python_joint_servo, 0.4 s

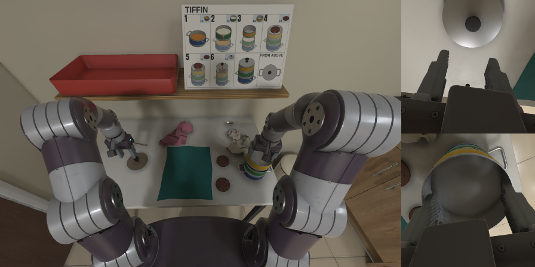R joints 12 19 -5 127 -5 35 4, 391 -269 145, 7 -7 -100, -21 -98 5, 83. L joints 23 18 22 96 0 45 -23, 419 343 115, -1 -1 -100, 0 -100 1, 50. Torso joints 584. Base. Head 0 48. Camera 21 0 708, 67 0 -74, 0 -100 0
right.servo_j([0.204, 0.324, -0.096, 2.220, -0.089, 0.609, 0.076])
right.gripper.move(0.083)
left.servo_j([0.407, 0.314, 0.381, 1.670, 0.001, 0.788, -0.407])
left.gripper.move(0.050)
torso.move(0.584)
base.move(0.000, 0.000, 0.000)
head.move(-0.001, 0.838)

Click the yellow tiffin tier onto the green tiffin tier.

right.servo_j([0.206, 0.324, -0.086, 2.233, -0.091, 0.577, 0.077])
right.gripper.move(0.091)
